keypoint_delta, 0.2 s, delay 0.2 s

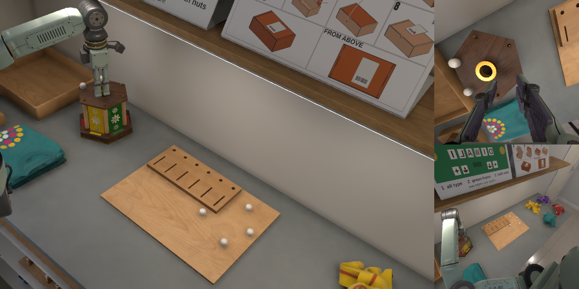R -297 822 1184, -1 100 0, 46 1 -89, 36. Base. Camera 1025, 6 66 75, 100 -9 0

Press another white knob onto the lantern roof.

R574530429501500498504499499 B500500500
